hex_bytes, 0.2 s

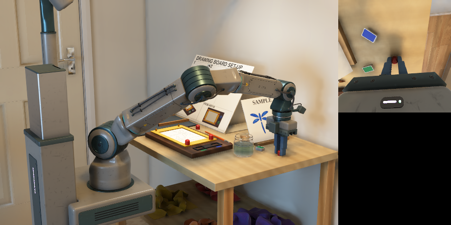R 392 615 1772, 0 100 0, 52 0 -85, 16. Base. Camera 631, 0 25 97, 100 1 0

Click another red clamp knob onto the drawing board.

7E47D96E7800800800FFF800800800
